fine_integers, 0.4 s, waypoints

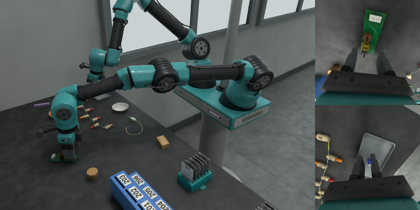R 594 -370 43, 14 -19 -97, -79 -62 1, 18. L 857 81 40, 2 -1 -100, -55 -84 0, 50. Camera 995 898 693, -47 -72 -51, -84 54 0
59427,-36998,4330,27118,-13149,3243,1823,85690,8107,3983,30055,-8991,361,5000

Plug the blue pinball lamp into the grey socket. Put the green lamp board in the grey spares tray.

59353,-37022,2132,27105,-13177,3260,1823,85306,8387,1286,30105,-9001,98,5000
